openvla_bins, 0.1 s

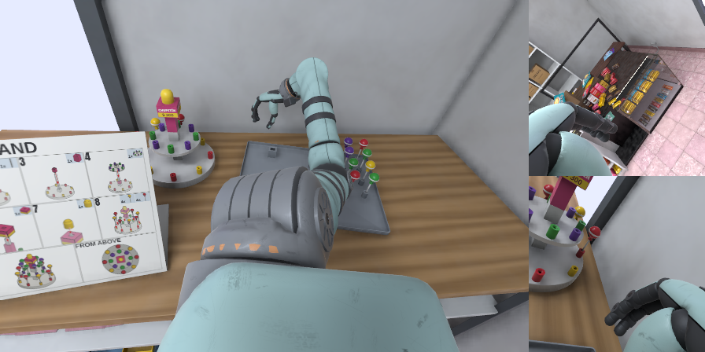R -5 -163 780, -22 74 63, -78 -53 34, 33, tips 12 16 105, 20 62 106, 5 62 106. L -413 288 -194, -9 72 69, 99 13 0, 81, tips 13 10 103, 18 -89 104, 3 -90 105. Base. Head -85 44. Camera 563, 9 -72 -69

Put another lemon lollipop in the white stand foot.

146 131 127 129 132 127 106 128 128 128 128 128 128 128 128 128 128 128 128 128 128 128 255 128 128 128 128 128 128 128 128 128 128 128 128 128 128
